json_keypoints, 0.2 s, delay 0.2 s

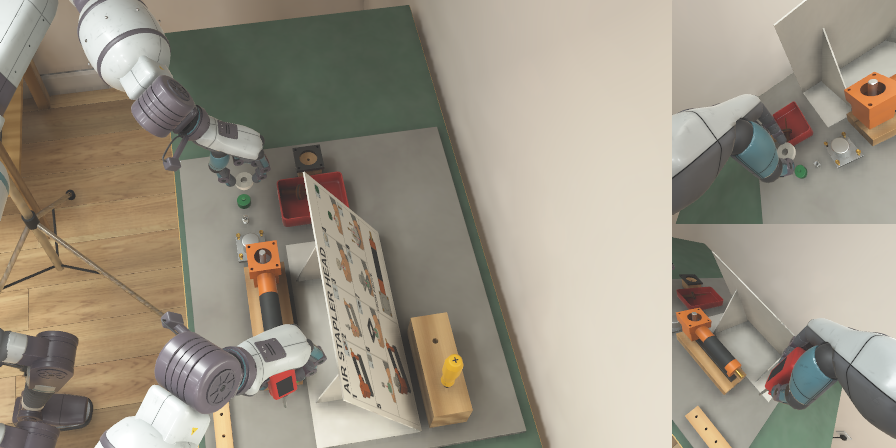R 732 -127 271, 0 1 -100, 84 54 1, 35, tips 23 29 153, 29 84 155, 6 84 154. L 618 319 134, 1 0 -100, -97 -22 -1, 16, tips 21 -34 153, 23 -84 154, 9 -56 78. Base. Camera 816 -545 1465, -1 50 -87, 100 4 2
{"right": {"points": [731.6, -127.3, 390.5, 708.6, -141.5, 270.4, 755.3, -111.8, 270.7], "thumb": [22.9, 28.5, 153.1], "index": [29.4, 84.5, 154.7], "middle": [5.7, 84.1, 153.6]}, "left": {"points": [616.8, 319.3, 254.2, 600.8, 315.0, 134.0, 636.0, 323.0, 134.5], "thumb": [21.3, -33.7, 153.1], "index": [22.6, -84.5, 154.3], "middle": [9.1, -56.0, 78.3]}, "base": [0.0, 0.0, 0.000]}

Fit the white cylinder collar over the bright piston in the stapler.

{"right": {"points": [731.0, -127.5, 392.0, 714.5, -137.5, 271.9, 748.5, -115.9, 272.2], "thumb": [23.9, 66.5, 140.1], "index": [28.5, 61.2, 147.4], "middle": [6.7, 69.8, 147.9]}, "left": {"points": [641.3, 239.5, 309.6, 632.5, 236.8, 189.5, 653.1, 241.5, 189.8], "thumb": [22.2, -41.6, 151.5], "index": [23.6, -75.8, 152.5], "middle": [9.1, -56.0, 78.2]}}
